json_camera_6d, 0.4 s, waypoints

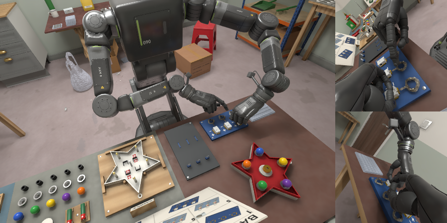R 211 1 795, 45 71 54, 81 -6 -59, 0, tips 33 78 94, 29 110 121, 5 40 64, -10 38 59, -22 37 54. L 318 43 769, 8 67 73, 93 -32 20, 0, tips 16 -41 104, 20 -51 105, 6 -45 64, -10 -42 57, -21 -41 52. Base. Camera 1420, -8 -67 -74
{"right": {"position": [0.211, 0.001, 0.795], "rotation": [0.383, -0.701, 0.601, 0.809, -0.061, -0.585], "gripper": 0.000, "thumb": [0.033, 0.078, 0.094], "index": [0.029, 0.110, 0.121], "middle": [0.005, 0.040, 0.064], "ring": [-0.010, 0.038, 0.059], "little": [-0.022, 0.037, 0.054]}, "left": {"position": [0.318, 0.043, 0.769], "rotation": [-0.371, -0.664, 0.649, 0.925, -0.323, 0.199], "gripper": 0.000, "thumb": [0.016, -0.041, 0.104], "index": [0.020, -0.051, 0.105], "middle": [0.006, -0.045, 0.064], "ring": [-0.010, -0.042, 0.057], "little": [-0.021, -0.041, 0.052]}, "base": [0.000, 0.000, 0.000]}

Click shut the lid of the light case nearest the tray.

{"right": {"position": [0.212, 0.002, 0.794], "rotation": [0.383, -0.702, 0.601, 0.809, -0.060, -0.585], "gripper": 0.000, "thumb": [0.033, 0.078, 0.094], "index": [0.029, 0.110, 0.121], "middle": [0.005, 0.039, 0.065], "ring": [-0.010, 0.038, 0.059], "little": [-0.022, 0.037, 0.054]}, "left": {"position": [0.325, 0.045, 0.742], "rotation": [-0.371, -0.665, 0.648, 0.925, -0.325, 0.196], "gripper": 0.000, "thumb": [0.021, -0.063, 0.089], "index": [0.025, -0.032, 0.091], "middle": [0.006, -0.045, 0.063], "ring": [-0.011, -0.043, 0.056], "little": [-0.022, -0.042, 0.051]}, "base": [0.000, 0.000, 0.000]}
